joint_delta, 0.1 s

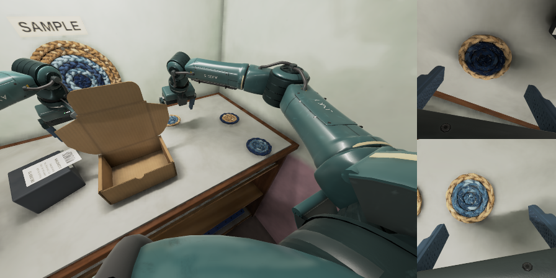R joints 95 28 -91 71 -101 74 -139, 649 -157 86, 40 4 -91, 7 -100 -1, 110. L joints 96 21 -91 56 -100 83 -126, 660 191 87, 28 9 -96, -32 95 0, 110. Torso joints 240. Base. Camera 105 -37 395, 67 -33 -66, -44 -90 0

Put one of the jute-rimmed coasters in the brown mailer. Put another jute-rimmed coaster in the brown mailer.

R496490499485499496496500 L495496499491499494495500 B500500500
